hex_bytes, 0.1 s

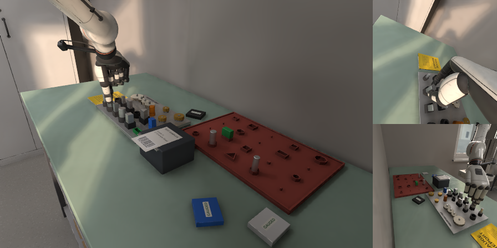R -281 321 822, 0 100 0, -13 0 99, 6, tips 22 46 176, 23 82 178, 9 65 89, -15 61 80, -31 59 72. Base. Camera 394, 2 46 89, 100 -3 0

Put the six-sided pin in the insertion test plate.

7FE7FD832800800800FFF800800800800800800800800800800800800800800800800800800
